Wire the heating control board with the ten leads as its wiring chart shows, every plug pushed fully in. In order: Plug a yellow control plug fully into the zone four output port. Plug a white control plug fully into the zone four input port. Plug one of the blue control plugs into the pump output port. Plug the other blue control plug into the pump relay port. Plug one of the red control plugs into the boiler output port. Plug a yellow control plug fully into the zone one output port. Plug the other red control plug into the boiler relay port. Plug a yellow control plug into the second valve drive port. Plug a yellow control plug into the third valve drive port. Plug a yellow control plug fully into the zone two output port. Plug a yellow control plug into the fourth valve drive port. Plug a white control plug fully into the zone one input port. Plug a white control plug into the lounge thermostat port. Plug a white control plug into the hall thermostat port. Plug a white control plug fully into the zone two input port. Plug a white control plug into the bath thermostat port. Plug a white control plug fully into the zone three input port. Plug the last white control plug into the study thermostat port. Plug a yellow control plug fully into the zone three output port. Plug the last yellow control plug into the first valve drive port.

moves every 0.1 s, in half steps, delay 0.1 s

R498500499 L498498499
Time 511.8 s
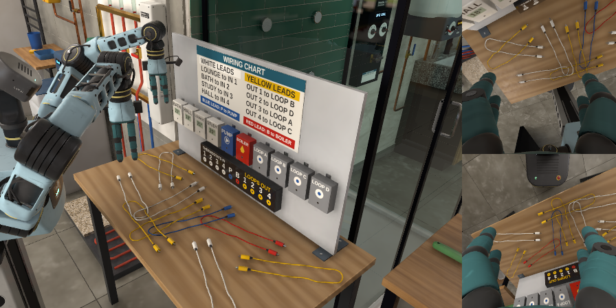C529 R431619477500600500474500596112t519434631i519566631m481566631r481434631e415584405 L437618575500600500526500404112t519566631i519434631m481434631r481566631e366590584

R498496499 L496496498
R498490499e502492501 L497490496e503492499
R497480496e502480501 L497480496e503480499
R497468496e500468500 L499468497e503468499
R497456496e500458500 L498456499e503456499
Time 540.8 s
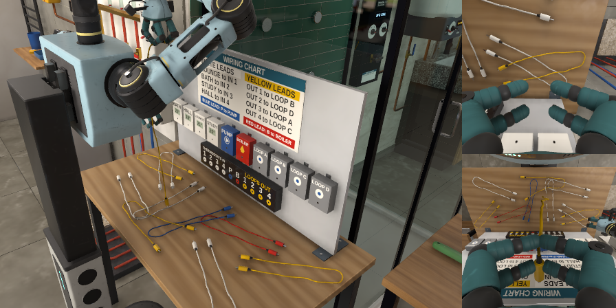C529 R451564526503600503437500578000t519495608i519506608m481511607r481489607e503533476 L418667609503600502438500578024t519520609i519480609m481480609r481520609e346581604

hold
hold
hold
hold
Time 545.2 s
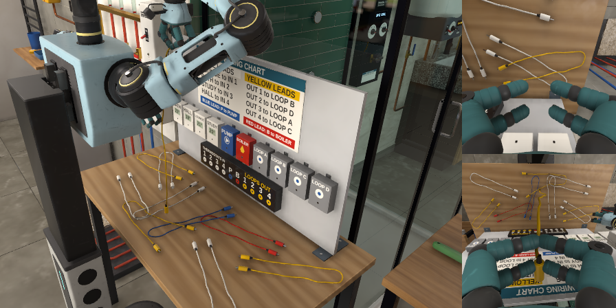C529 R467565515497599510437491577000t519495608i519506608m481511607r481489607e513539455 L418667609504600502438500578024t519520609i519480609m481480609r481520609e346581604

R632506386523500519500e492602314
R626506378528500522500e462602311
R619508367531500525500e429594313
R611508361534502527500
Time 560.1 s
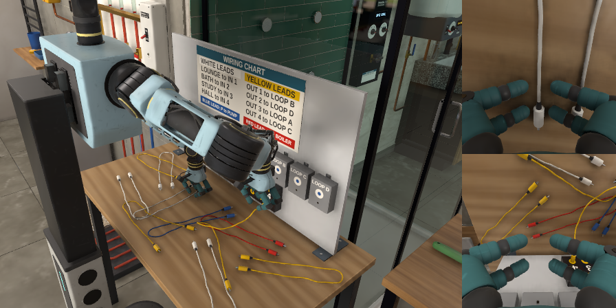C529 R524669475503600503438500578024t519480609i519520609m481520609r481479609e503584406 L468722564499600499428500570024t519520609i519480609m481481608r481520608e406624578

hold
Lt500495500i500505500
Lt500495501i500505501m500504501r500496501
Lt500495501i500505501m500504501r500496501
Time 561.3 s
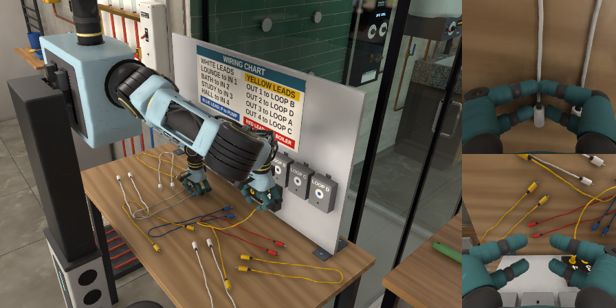C529 R524669475503600503438500578024t519480609i519520609m481520609r481479609e503584406 L468722564499600499428500570000t519506610i519492610m481486609r481515609e406624578

Lt500487487i500520480m500520482r500480482
Lm500519484r500482484
Li500518482m500518484
hold
hold
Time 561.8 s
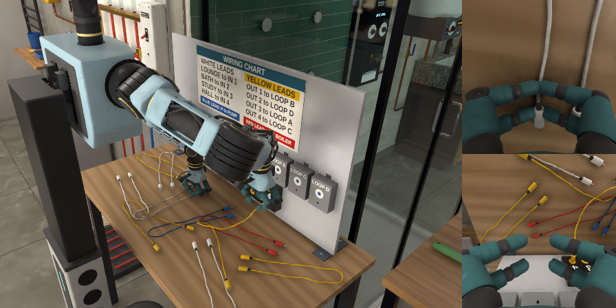C529 R524669475503600503438500578024t519480609i519520609m481520609r481479609e503584406 L468722564499600499428500570000t519505608i519494608m481489607r481512607e406624578

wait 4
L496500502
L494492501
L491478498503500500500e492490519
L487450497505500497500e480482538
L481420492507500495500e468474553
L472390488e458466562
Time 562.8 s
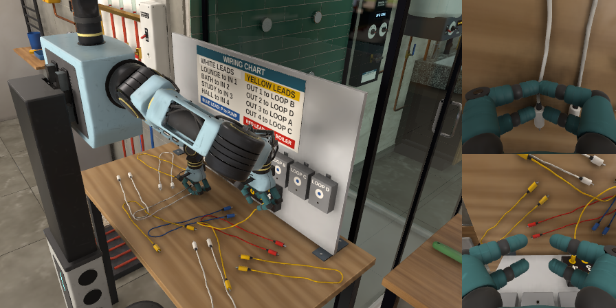C529 R524669476503600503438500578024t519480609i519520609m481520609r481479609e503584406 L467719563499600500428500570000t519505608i519494608m481489607r481512607e405623581

L464368481500502500500e456460565
L456354475495502506500e460454563
L451346471491504508500
L447344470490504512500
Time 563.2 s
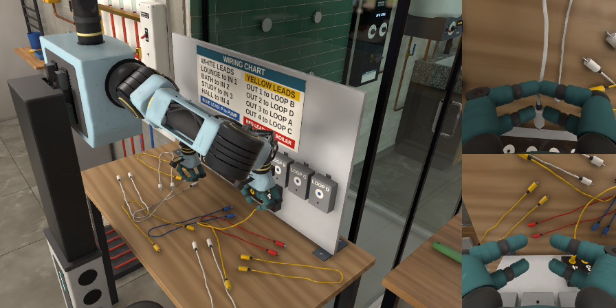C529 R524669475503600503438500578024t519480609i519520609m481520609r481479609e503584406 L463700561501600501429500570000t519505608i519494608m481489607r481512607e398617591

L445342469489504514500
L447342470489504514500
L448340472489506514500
L450340473489506514500
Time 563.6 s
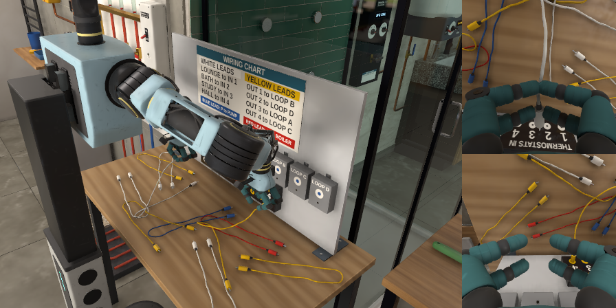C529 R524669475503600503438500578024t519480609i519520609m481520609r481479609e503584406 L455675556496600496430500572000t519505608i519494608m481489607r481512607e393610599

L452338474489506514500
L455338477489506514500e517442527
L458338479489506514500e526416531
L458336479490506515500e531390535
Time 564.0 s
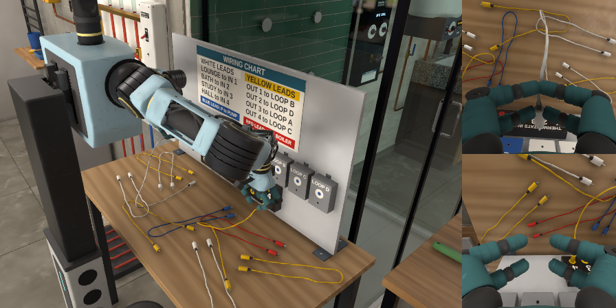C529 R524669475503600503438500578024t519480609i519520609m481520609r481479609e503584406 L448650551490599490432501574000t519505608i519494608m481489607r481512607e392603603

L459336480490506515500e528380532
L461334479492504514500e523374526
L461334479493504509500e519374515
Re500502500 L463334478496504505500e515374507
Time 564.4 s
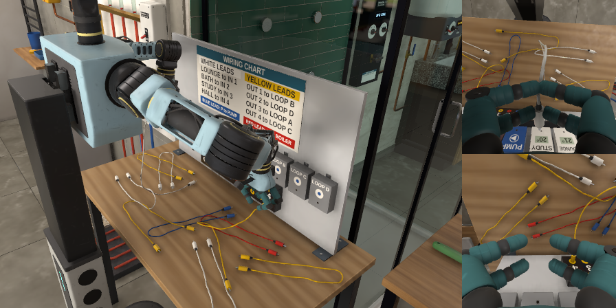C529 R524669476503600503438500578024t519480609i519520609m481520609r481479609e503584406 L442624548484598486434500575000t519505608i519495608m481489607r481512607e397586608

L465336480500504500500e510376497
L469346481502504497500e505382491
L475362483505504494500e503398487
L482386488506504492500e502418484
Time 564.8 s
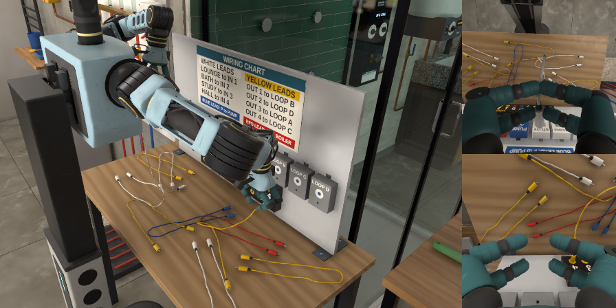C529 R524669475503600503438500578024t519480609i519520609m481520609r481479609e503584406 L437599545483598486436500577000t519505608i519495607m481489607r481512607e398566609

L488404493508502493500e498426483
L493422497508502493500e493434484
L494432498506500492500e493444484
L496434499507500491500e494452485
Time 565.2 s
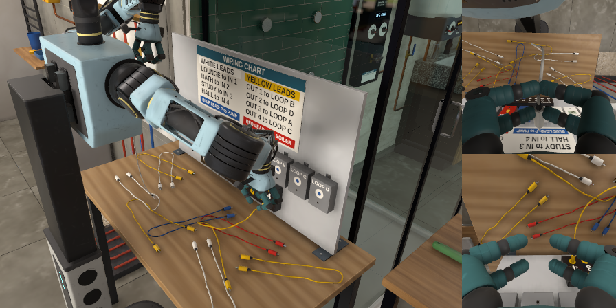C529 R524669475503600503438500578024t519480609i519520609m481520609r481479609e503584406 L435582544487599490437499577000t519505608i519495607m481489607r481512607e398553606

L497432500509500489500e497456485
L500430503510500488500e492450481
L502434504510500488500e485448480
L502446504509500489500e484456482
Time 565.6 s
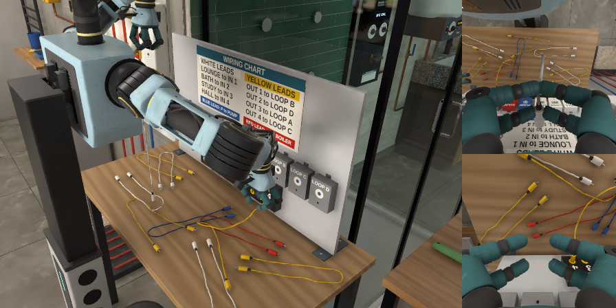C529 R524669476503600503438500578024t519480609i519520609m481520609r481479609e503584406 L435571544493600495437499577000t519505608i519495607m481489607r481512607e397545604

L500460503506500492500
hold
hold
L497496500501500498500
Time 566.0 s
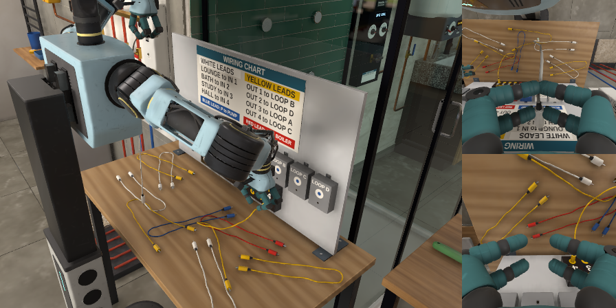C529 R524669475503600503438500578024t519480609i519520609m481520609r481479609e503584406 L436564544498600499437500578000t519505608i519495607m481489607r481512607e395539601

L497498500
hold
hold
hold
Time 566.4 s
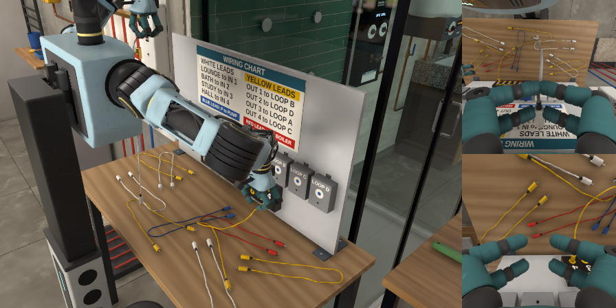C529 R524669476503600503438500578024t519480609i519520609m481520609r481479609e503584406 L436564545498600499437499578000t519505608i519495607m481489607r481512607e395539601

hold
hold
L494500501
hold
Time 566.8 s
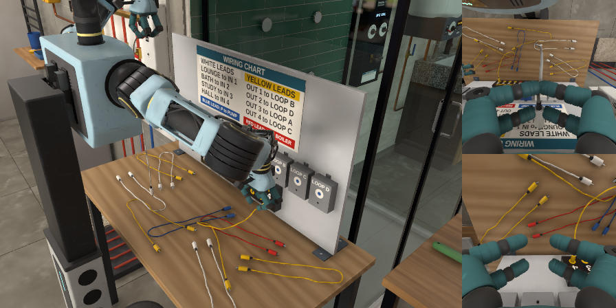C529 R524669475503600503438500578024t519480609i519520609m481520609r481479609e503584406 L436564545498600499437499578000t519505608i519495607m481489607r481512607e395539601

hold
hold
hold
hold
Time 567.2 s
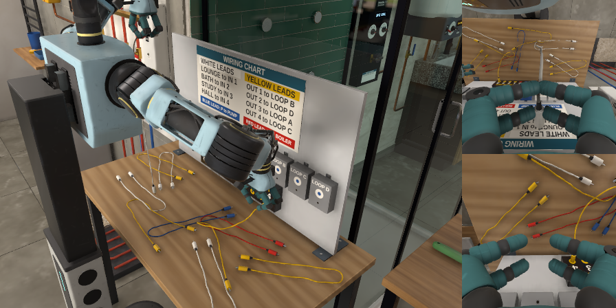C529 R524669475503600503438500578024t519480609i519520609m481520609r481479609e503584406 L436564545498600499437499577000t519505608i519495607m481489607r481512607e395539601

hold
hold
hold
hold
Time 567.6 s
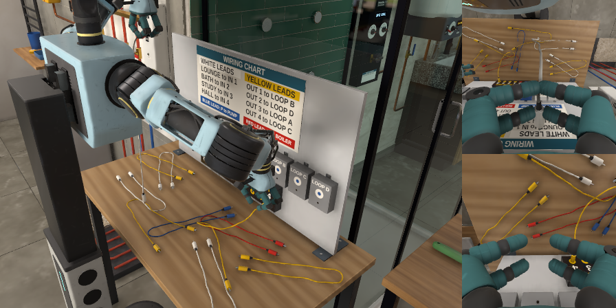C529 R524669475503600503438500578024t519480609i519520609m481520609r481479609e503584406 L436564545498600499437499578000t519505608i519495607m481489607r481512607e395539601

hold
hold
hold
hold
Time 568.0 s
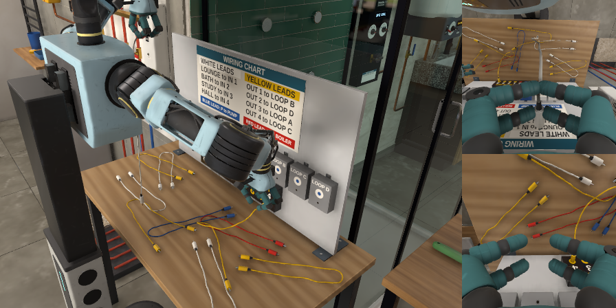C529 R524669475503600503438500578024t519480609i519520609m481520609r481479609e503584406 L436564545498600499437499578000t519505608i519495607m481489607r481512607e395539601

hold
hold
hold
Li500517484
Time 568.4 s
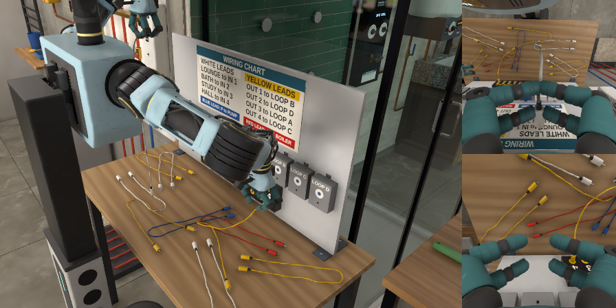C529 R524669475503600503438500578024t519480609i519520609m481520609r481479609e503584406 L436564545498600499437499578000t519505608i519495607m481489607r481512607e395539601

hold
hold
hold
hold
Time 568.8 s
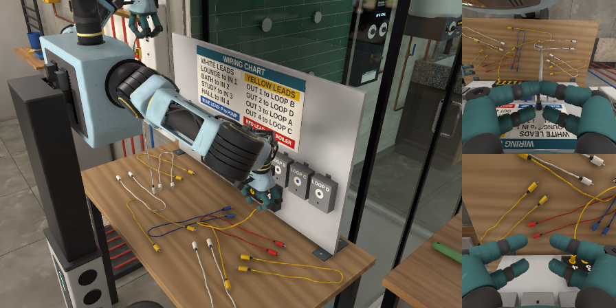C529 R524669475503600503438500578024t519480609i519520609m481520609r481479609e503584406 L436564545498600499437499578000t519505608i519495607m481489607r481512607e395539601

hold
hold
hold
hold
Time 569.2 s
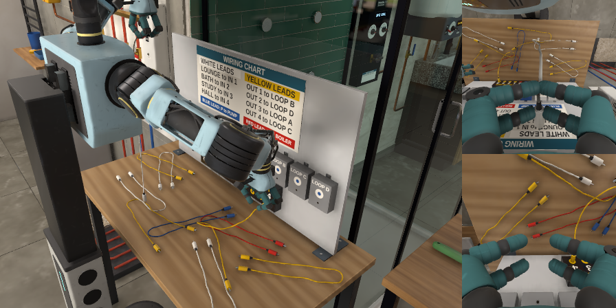C529 R524669475503600503438500578024t519480609i519520609m481520609r481479609e503584406 L436564545498600499437499578000t519505608i519495607m481489607r481512607e395539601

hold
hold
hold
hold
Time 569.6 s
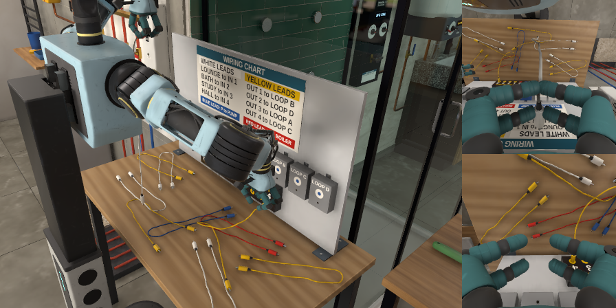C529 R524669475503600503438500578024t519480609i519520609m481520609r481479609e503584406 L436564545498600499437499578000t519505608i519495607m481489607r481512607e395539601

Lt500488489
hold
hold
hold
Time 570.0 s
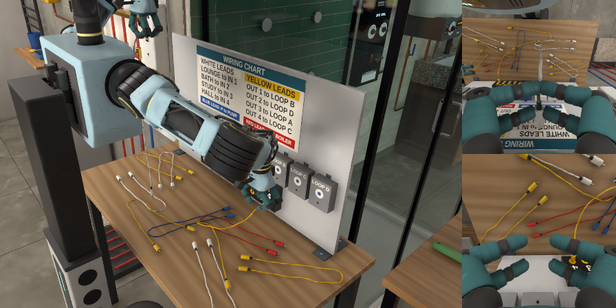C529 R524669475503600503438500578024t519480609i519520609m481520609r481479609e503584406 L436564545498600499437499578000t519505608i519495607m481489607r481512607e395539601

hold
hold
hold
hold
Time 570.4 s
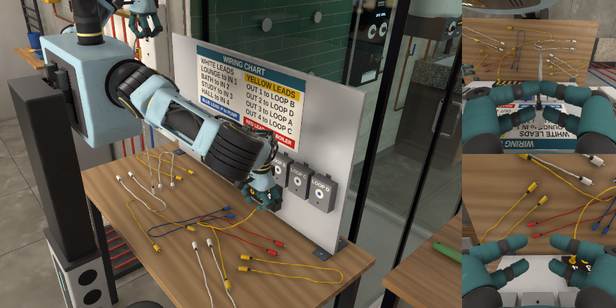C529 R524669475503600503438500578024t519480609i519520609m481520609r481479609e503584406 L436564545498600499437499578000t519505608i519495607m481489607r481512607e395539601

hold
L496500512498500499500
L493502525497500495500
L489502555493500489500
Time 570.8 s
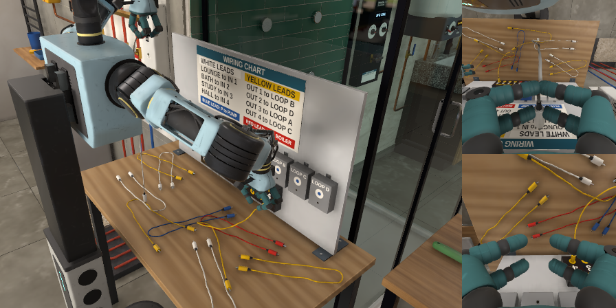C529 R524669475503600503438500578024t519480609i519520609m481520609r481479609e503584406 L436564545498600499437500578000t519505608i519495607m481489607r481512607e395539601

L484504584490500484500
L474506612485500478500
L463508632480500474500
L449508641475500470500e337592518
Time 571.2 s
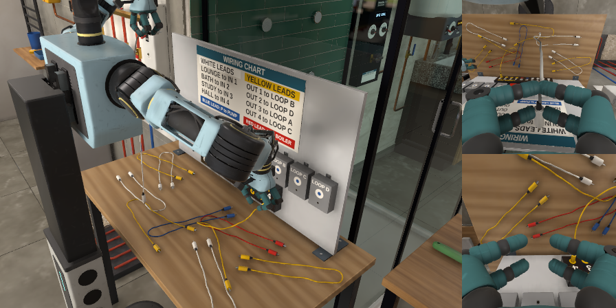C529 R524669475503600503438499578024t519480609i519520609m481520609r481479609e503584406 L435564556506600494437509577000t519505608i519495607m481489607r481512607e384546607

L438508642473498470500e326584494
L426508638470498471500
L418508634470498471500
L415508632472500475500
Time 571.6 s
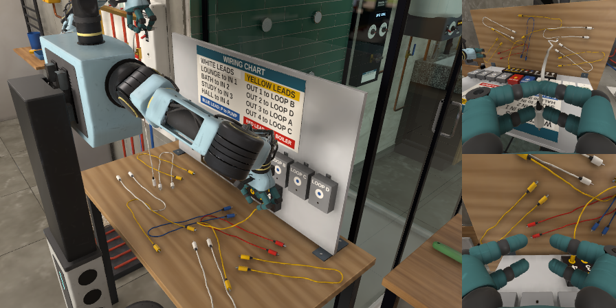C529 R524669476503600503438500578024t519480609i519520609m481520609r481479609e503584406 L427566578522595478440531574000t519505608i519495607m481489607r481512607e358560608

L415508632476500478500
L418510632
L424510627
L443510597
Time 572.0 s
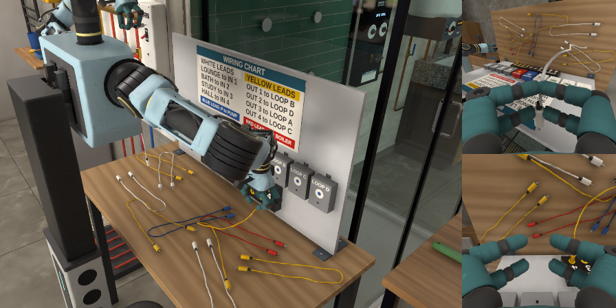C529 R524669476503600503438500578024t519480609i519520609m481520609r481479609e503584406 L414567598534587464446549568000t519505608i519495607m481489607r481512607e340567600

L462508564503500502500
L476506537505498504500
L482504526506498505500e503496500
L484502523506500505500e504496501
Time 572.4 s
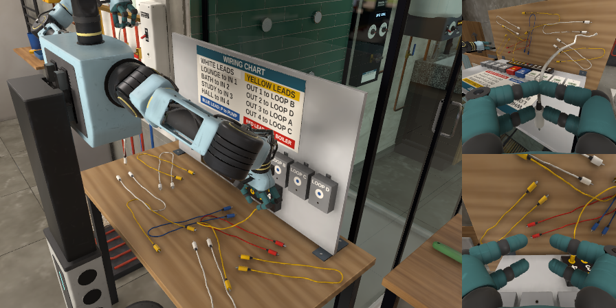C529 R524669476503600503438500578024t519480609i519520609m481520609r481479609e503584406 L407568612534587464446550568000t519505608i519495607m481489607r481512607e338568599

L487502523506500505500
L488504524506500505500
L487504523506500505500
L487504523506500505500
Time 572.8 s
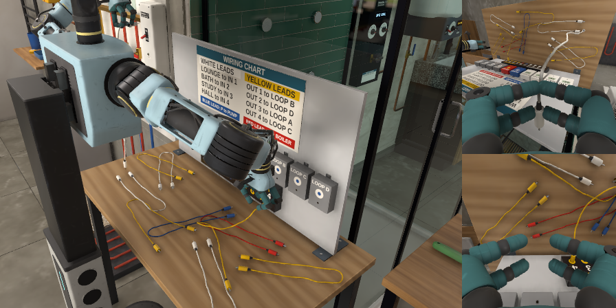C529 R524669476503600503438500578024t519480609i519520609m481520609r481479609e503584406 L405569616533588467444546569000t519505608i519495607m481489607r481512607e338567599

L487512520506500505500e500500497
L493536515508500506500e495504493
L503564502509500507500e464450458
L522580476e458440451
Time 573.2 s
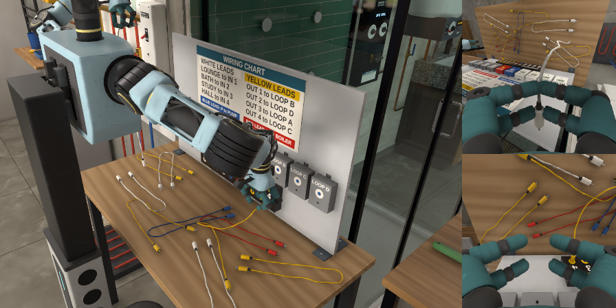C529 R524669476503600503438500578024t519480609i519520609m481520609r481479609e503584407 L403571620530590470443543570000t519505608i519495607m481489607r481512607e337566598

L542584447e459432449
L566582417
L580576400
L592572392
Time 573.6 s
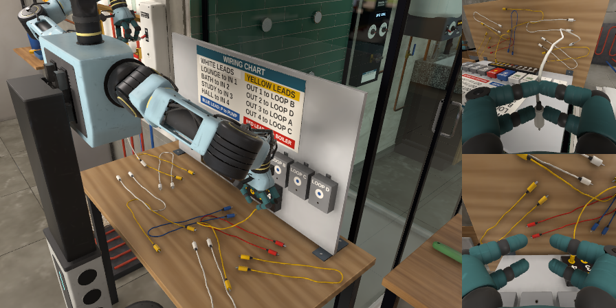C529 R524669476503600503438500578024t519480609i519520609m481520609r481479609e503584406 L408584615527592472442539572000t519505608i519495608m481489607r481512607e331558592

L599574389
L601578389501500498500
L599586395504500501500
L596600405509500505500
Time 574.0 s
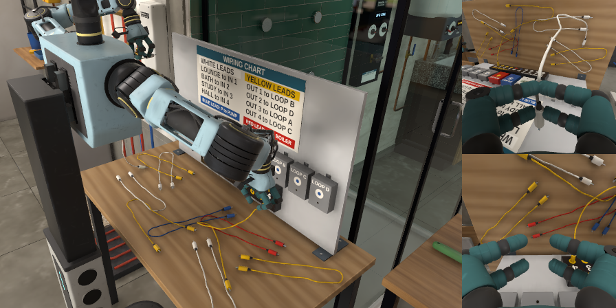C529 R524669476503600503438500578024t519480609i519520609m481520609r481479609e503585406 L423597598526593473442537572000t519505608i519495608m481489607r481512607e336563596

L591612414512500507500e617636555
L586624425517500511500e621626538
L576634428520500513500e616608521
L561638423522500515500e609600505
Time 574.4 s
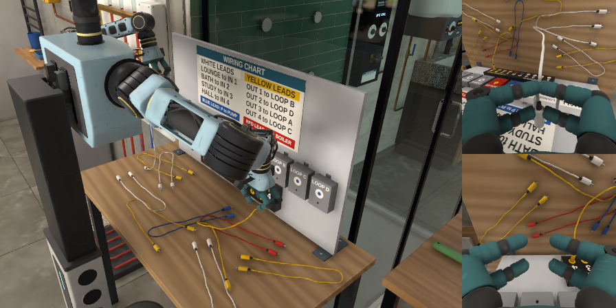C529 R524669476503600503438500578024t519480609i519520609m481520609r481479609e503584406 L438614585522595478440531574000t519505608i519495608m481489607r481512607e353583606

L545640415524500514500
L527638406524500514500i500518483
L514636399524500514500
L510636401521500512500
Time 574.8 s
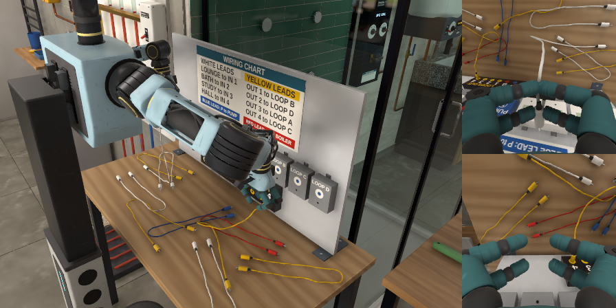C529 R524669476503600503438500578024t519480609i519520609m481520609r481479609e503584406 L446637573513599489438516577000t519505608i519495608m481489607r481512607e369599606

L517638408518500512500
L533642429515500510500
L554644451512500507500
L573642476507502503500
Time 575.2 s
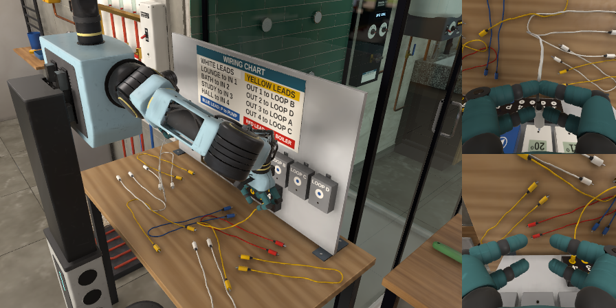C529 R524669475503600503438500578024t519480609i519520609m481520609r481479609e503584406 L449659559505600499437504578000t519505608i519494608m481489607r481512607e381612599

L586640495
L595636507501504498500
L598634515
L599628517500504497500
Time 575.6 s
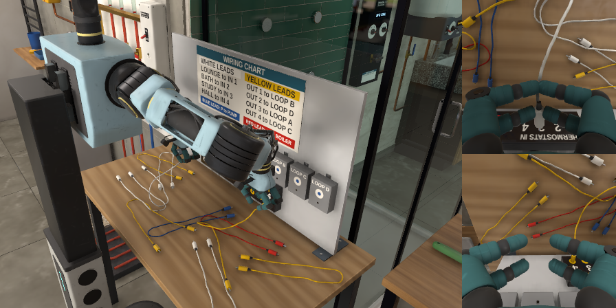C529 R524669475503600503438500578024t519480609i519520609m481520609r481479609e503584406 L462682557502600502437500578000t519505608i519494608m481489607r481512607e392620590

L595614522
L580582528501502498500
L563552533501502498500
L545524531501504498500
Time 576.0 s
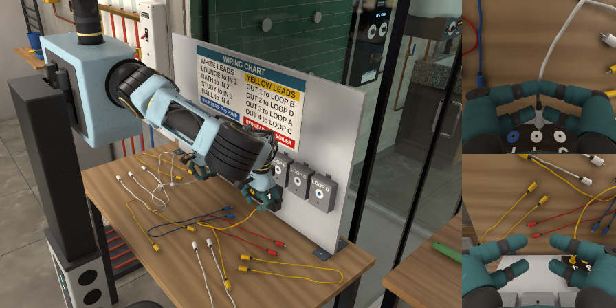C529 R524669475503600503438500578024t519480609i519520609m481520609r481479609e503584406 L477701560501600501439500579000t519505608i519494608m481489607r481512607e406623580

L528510522
hold
L507498508
hold
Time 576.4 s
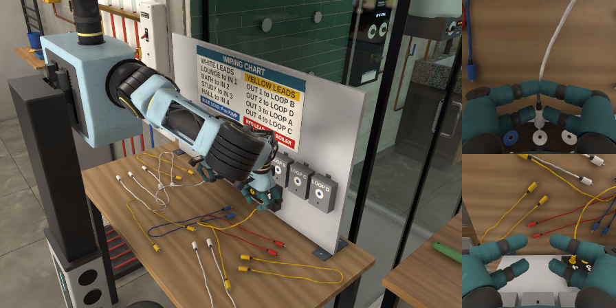C529 R524669475503600503438500578024t519480609i519520609m481520609r481479609e503584406 L483705564500600501440500580000t519505608i519494608m481489607r481512607e412622576

hold
hold
hold
hold
hold
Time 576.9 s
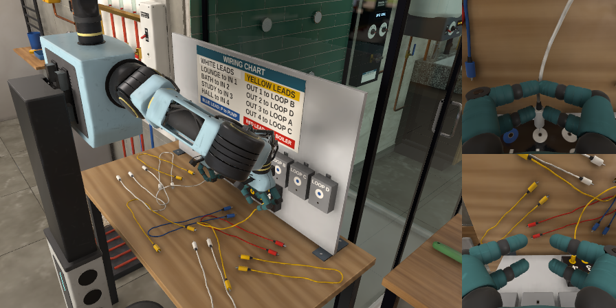C529 R524669475503600503438500578024t519480609i519520609m481520609r481479609e503584406 L483705564501600501440500580000t519505608i519494608m481489607r481512607e412622576

L499498502
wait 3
L499498502
L500498503
L503498505
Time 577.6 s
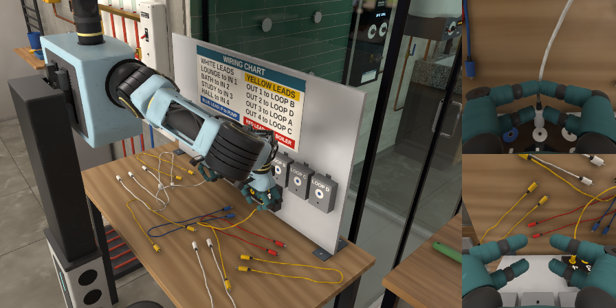C529 R524669475503600503438500578024t519480609i519520609m481520609r481479609e503584406 L483705564501600501440500580000t519505608i519494608m481489607r481512607e412622576

L505500504
L506500505
L505500507
L507498508
